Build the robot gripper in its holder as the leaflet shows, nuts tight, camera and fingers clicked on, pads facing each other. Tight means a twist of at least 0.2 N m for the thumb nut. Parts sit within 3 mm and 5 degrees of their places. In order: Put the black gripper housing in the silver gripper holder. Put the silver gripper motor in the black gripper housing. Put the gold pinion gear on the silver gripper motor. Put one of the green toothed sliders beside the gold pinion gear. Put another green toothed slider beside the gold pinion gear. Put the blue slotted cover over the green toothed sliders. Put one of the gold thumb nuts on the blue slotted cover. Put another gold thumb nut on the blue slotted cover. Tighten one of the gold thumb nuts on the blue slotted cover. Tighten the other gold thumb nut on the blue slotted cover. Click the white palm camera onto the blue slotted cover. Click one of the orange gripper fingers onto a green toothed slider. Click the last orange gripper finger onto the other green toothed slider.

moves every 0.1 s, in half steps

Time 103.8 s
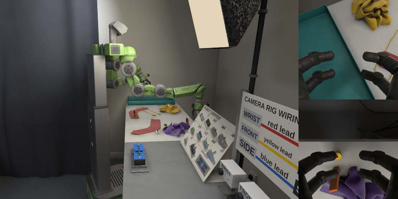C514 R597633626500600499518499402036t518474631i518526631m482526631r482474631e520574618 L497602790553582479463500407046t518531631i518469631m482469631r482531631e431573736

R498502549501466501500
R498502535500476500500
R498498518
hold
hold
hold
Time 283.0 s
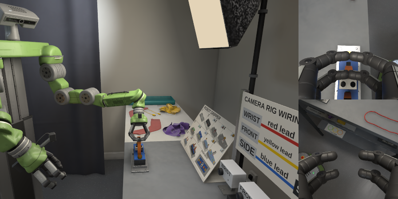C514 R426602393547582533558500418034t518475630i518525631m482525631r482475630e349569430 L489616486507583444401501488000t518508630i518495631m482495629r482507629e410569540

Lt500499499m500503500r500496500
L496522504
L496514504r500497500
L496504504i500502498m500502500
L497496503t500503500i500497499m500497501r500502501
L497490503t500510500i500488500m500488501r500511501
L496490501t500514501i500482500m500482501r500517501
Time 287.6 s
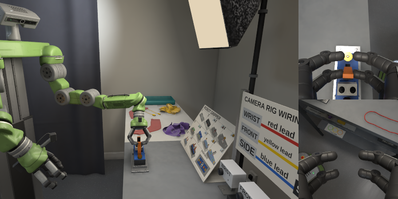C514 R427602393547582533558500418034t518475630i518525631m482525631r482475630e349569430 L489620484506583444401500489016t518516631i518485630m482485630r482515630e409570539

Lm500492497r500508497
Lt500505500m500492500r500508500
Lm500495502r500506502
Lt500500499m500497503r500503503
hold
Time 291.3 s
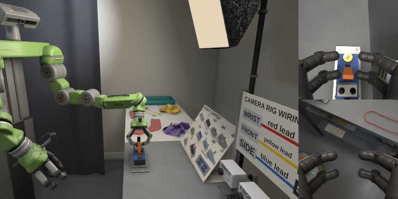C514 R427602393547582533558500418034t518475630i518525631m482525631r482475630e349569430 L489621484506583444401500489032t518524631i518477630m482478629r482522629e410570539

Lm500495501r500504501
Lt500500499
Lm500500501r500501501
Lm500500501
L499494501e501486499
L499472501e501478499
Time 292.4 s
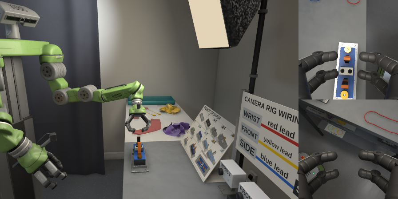C514 R427602393547582533558500418034t518475630i518525631m482525631r482475630e349568430 L486605495510582444401500483034t518525630i518475630m482475631r482525630e405565543

L475494607497488503500
L475496607498488504500
L477496606500488503500
L477496606500488500500
L474496606500488500500
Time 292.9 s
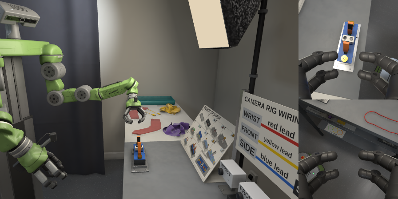C514 R427602393547582533558500418034t518475630i518525631m482525631r482475630e349568430 L481604521516582444404500472034t518525630i518475630m482475631r482525630e395567555

L474496606500490503500
L477496606501490501500
L477496606500488500500
L475496604500488500500
L477496597503490500500
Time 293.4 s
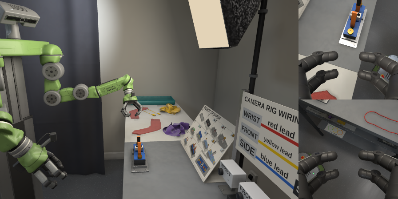C514 R427602393547582533558500418034t518475630i518525631m482525631r482475630e349568430 L474602551522581447408500461034t518525630i518475630m482475631r482525630e387567564

L480498580503492500500
L485498559500492500500
L491498531
L496498510
hold
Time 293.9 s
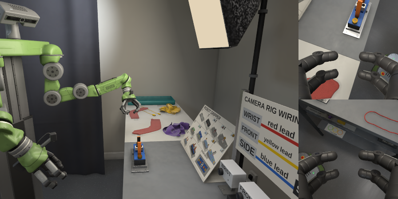C514 R427602393547582533558500418034t518475630i518525631m482525631r482475630e349568430 L471602562525582448410500457034t518525630i518475630m482475631r482525630e385566568

hold
hold
hold
hold
hold
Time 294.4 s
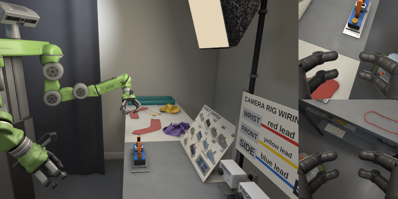C514 R427602393547582533558500418034t518475630i518525631m482525631r482475630e349568430 L471602562525582448410500457034t518525630i518475630m482475631r482525630e385566568

hold
hold
hold
hold
hold
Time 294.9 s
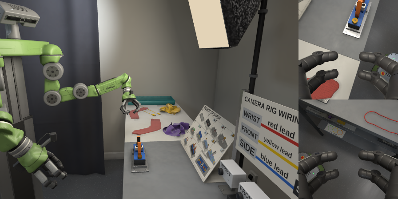C514 R427602393547582533558500418034t518475630i518525631m482525631r482475630e349568430 L471602562525582448410500457034t518525630i518475630m482475631r482525630e385566568

done
